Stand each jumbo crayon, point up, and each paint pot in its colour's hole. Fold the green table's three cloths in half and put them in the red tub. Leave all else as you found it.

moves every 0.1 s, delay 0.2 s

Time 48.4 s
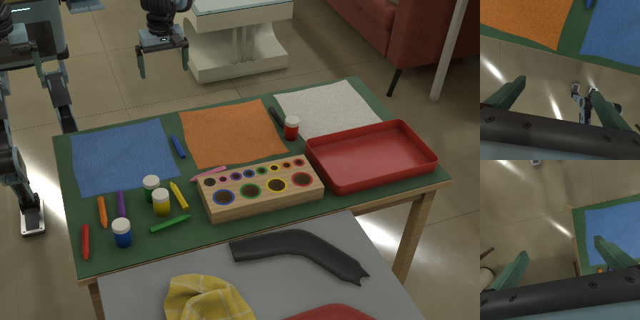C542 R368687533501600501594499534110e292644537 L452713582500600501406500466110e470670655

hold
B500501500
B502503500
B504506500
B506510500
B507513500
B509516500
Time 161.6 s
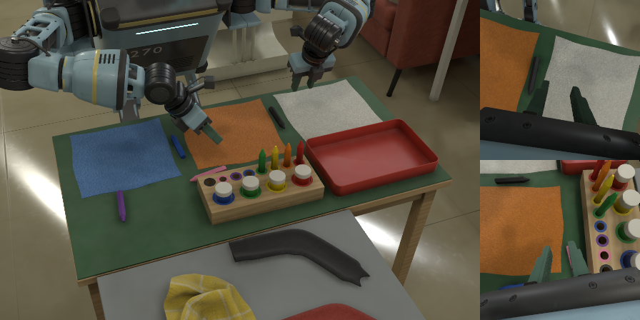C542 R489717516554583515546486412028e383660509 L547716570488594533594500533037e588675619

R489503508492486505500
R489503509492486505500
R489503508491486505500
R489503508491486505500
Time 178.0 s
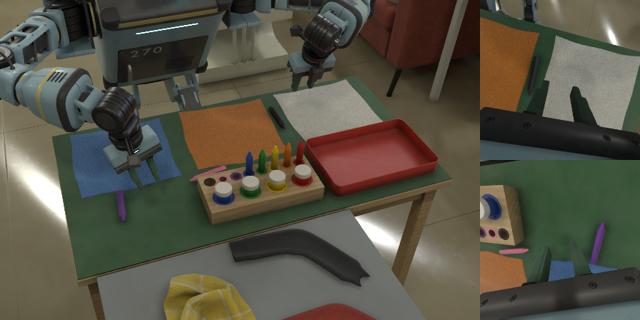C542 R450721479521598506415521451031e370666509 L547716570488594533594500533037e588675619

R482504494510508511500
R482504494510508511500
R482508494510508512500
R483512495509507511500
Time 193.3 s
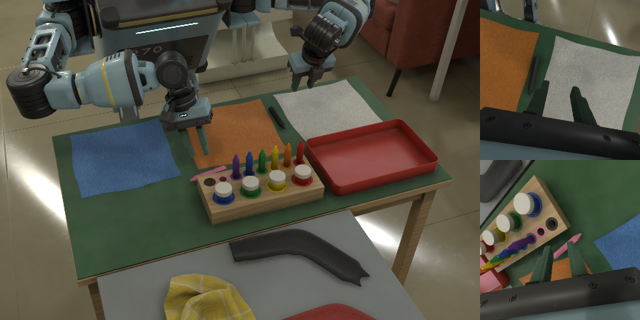C542 R479717500525595480404527508025e389677507 L547716570488594533594500533037e588675619

R500502501508514498500
R501503502508515498500
R500504502509515499500e501501500
R501503502509514499500
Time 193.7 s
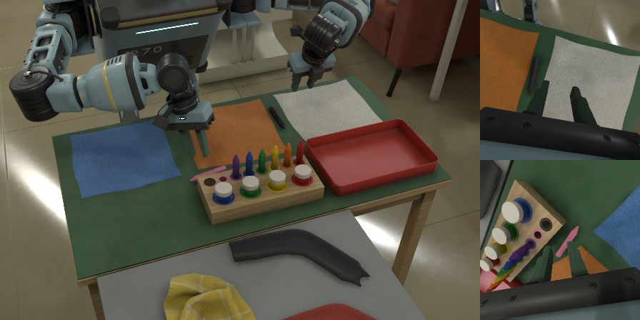C542 R479718501524596486409527533025e391679507 L547716570488594533594500533037e588675619

R501502502508514498500
R501504502508515498500
R500504501509515499500
R501504501509514499500
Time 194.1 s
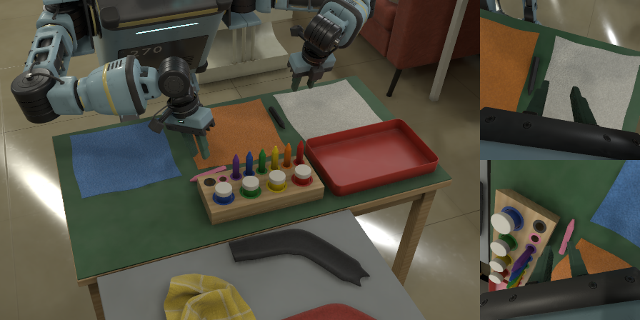C542 R480720502524597494420523555025e391680507 L547716570488594533594500533037e588675619

R501505502508514499500
R501506502508515498500
R501507502509515498500
R501509502509514499500
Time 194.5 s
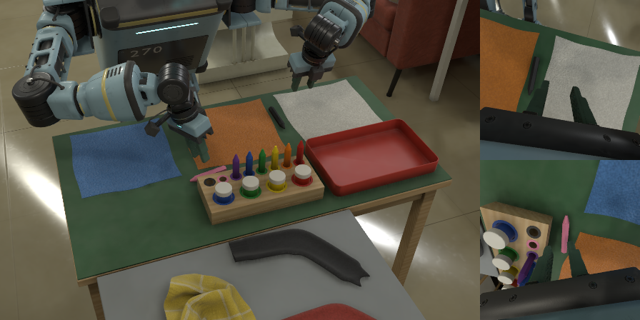C542 R480722503525597501435516574025e391683507 L547716570488594533594500533037e588675619

R501515502506511499500
R501520501504507499500
R500520500
R500516500
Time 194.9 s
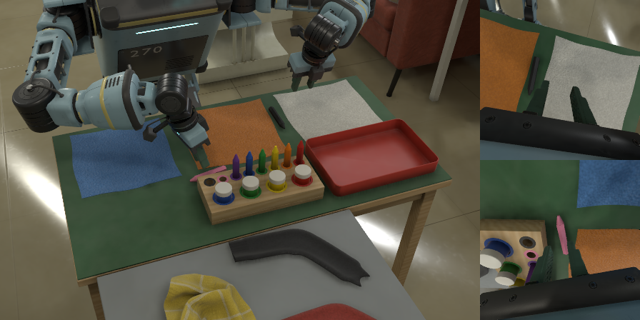C542 R481727503528596507450508586025e390687507 L547716570488594533594500533037e588675619

R500509500
hold
hold
R500501500
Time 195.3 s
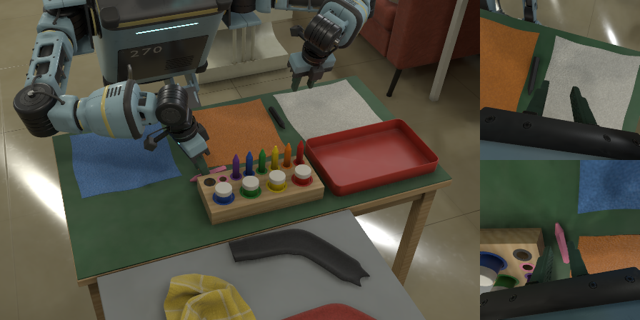C542 R481733503528596508451507587025e390691508 L547716570488594533594500533037e588675619

R499503501500501500500
R498504501500501501500
R498505501
R499506500
R500506500
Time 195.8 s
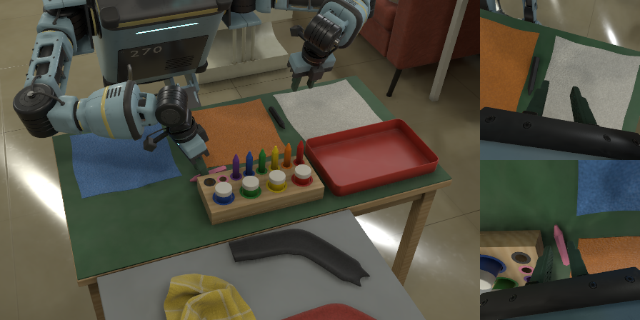C542 R480734503527596507452507588025e389691508 L547716570488594533594500533037e588675619

R500505500
R500505500
R500506500
hold
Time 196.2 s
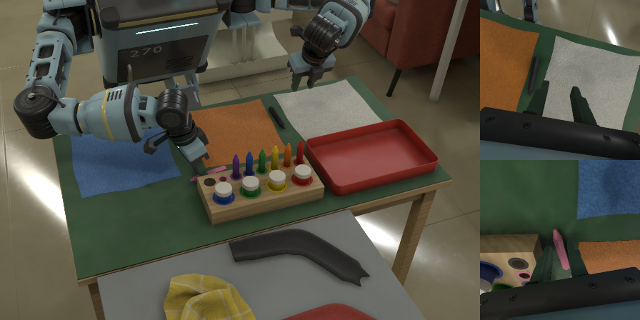C542 R480737504527596507452507588025e389692508 L547716570488594533594500533037e588675619

R500503500
R500502500
R500503500
R500503500
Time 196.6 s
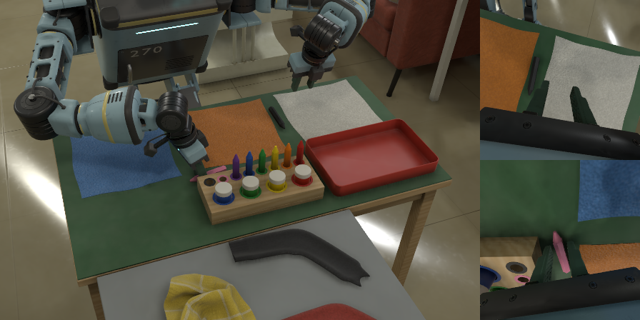C542 R480738504527596507452507587025e389693508 L547716570488594533594500533037e588675619

R500503500
hold
R500502500
R500500500
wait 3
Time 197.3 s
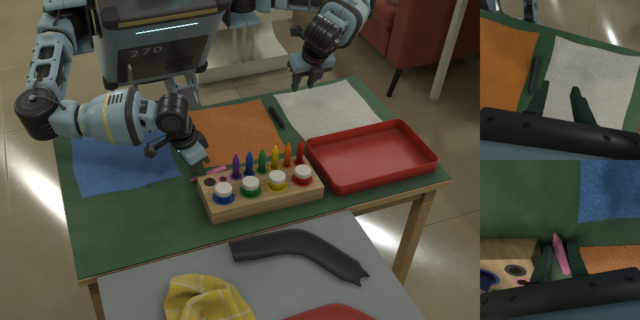C542 R480739504527596508452507588025e389694508 L547716570488594533594500533037e588675619

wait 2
R500500500500500500495
hold
R500500500500500500495
hold
R500500500500500500495
